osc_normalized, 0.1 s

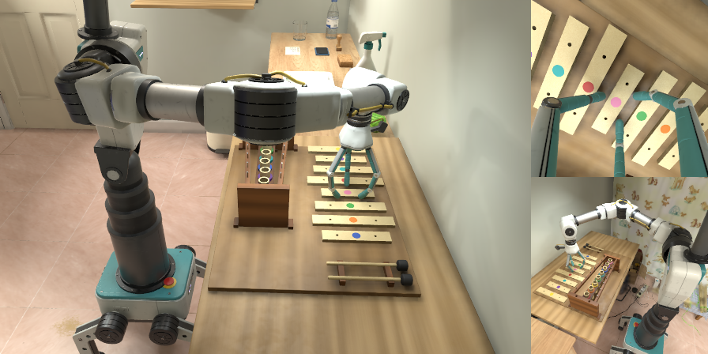R 628 -79 33, 0 0 -100, 0 -100 0, 55, tips 0 -34 200, 29 17 200, -29 17 200. Base. Camera 433 -977 699, -2 82 -57, 100 3 0

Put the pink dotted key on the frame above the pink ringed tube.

[-0.001, -0.005, -0.003, 0.000, 0.000, 0.000, 0.36, 0.000, 0.000, 0.000, 0.000, 0.000, 0.000, 0.000, 0.000, 0.000, 0.000, 0.000, 0.000]
